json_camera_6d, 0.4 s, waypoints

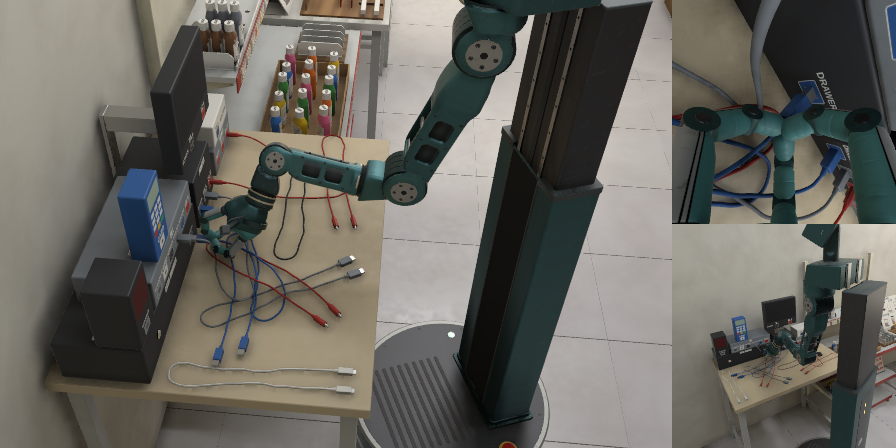R -269 34 1674, -72 44 53, -28 -89 36, 0, tips 0 -9 137, 5 3 134, -8 5 137. Base. Camera 1220, 1 -72 -69
{"arm": {"position": [-0.269, 0.034, 1.674], "rotation": [-0.630, -0.116, -0.768, -0.280, -0.889, 0.363], "gripper": 0.000, "thumb": [0.000, -0.009, 0.137], "index": [0.005, 0.003, 0.134], "middle": [-0.008, 0.005, 0.137]}, "base": [0.000, 0.000, 0.000]}

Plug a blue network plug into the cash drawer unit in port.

{"arm": {"position": [-0.277, 0.036, 1.677], "rotation": [-0.635, -0.114, -0.764, -0.279, -0.888, 0.365], "gripper": 0.013, "thumb": [0.000, 0.012, 0.120], "index": [-0.011, -0.007, 0.116], "middle": [0.018, -0.010, 0.111]}, "base": [0.001, 0.000, 0.000]}
